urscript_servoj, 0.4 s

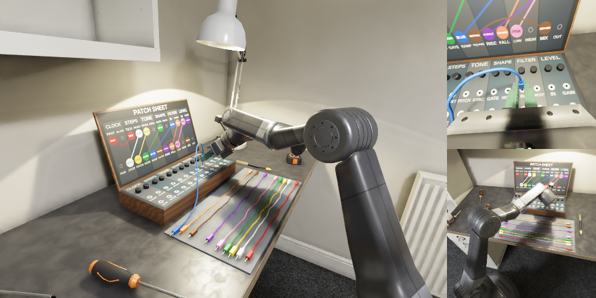R joints 1 42 48 29 50 -40, 819 7 839, 66 35 -67, 47 -89 -1, 10. Torso joints 135. Camera 66 427 1183, 78 -52 -33, -54 -84 5
servoj([0.0233, 0.7351, 0.8299, 0.5010, 0.8655, -0.6915])
rq_move(232)
set_torso([0.135])

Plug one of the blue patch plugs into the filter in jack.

servoj([0.0205, 0.7401, 0.8342, 0.4930, 0.8588, -0.6925])
rq_move(255)
